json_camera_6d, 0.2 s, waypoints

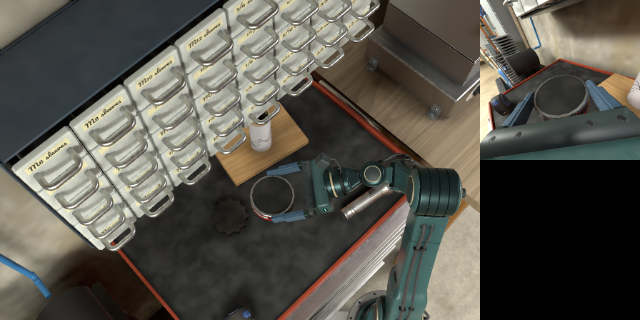R 78 78 1219, -92 22 31, -7 -90 43, 98. Camera 1277, -7 -42 -90
{"arm": {"position": [0.078, 0.078, 1.219], "rotation": [-0.376, -0.373, -0.848, -0.071, -0.901, 0.428], "gripper": 0.098}}

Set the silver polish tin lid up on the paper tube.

{"arm": {"position": [0.067, 0.034, 1.201], "rotation": [-0.374, -0.426, -0.824, 0.120, -0.903, 0.413], "gripper": 0.088}}
